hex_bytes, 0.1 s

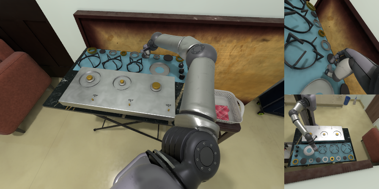R 28 484 660, -3 100 4, -36 -5 93, 1, tips 15 29 91, 15 50 92, 6 37 62, -8 34 55. Base. Head -40 55. Camera 1294, 0 82 57, 100 0 0

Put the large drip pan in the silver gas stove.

7267F086C7FC7F67F4FB9800800800800800800800800800800800800800800800800800
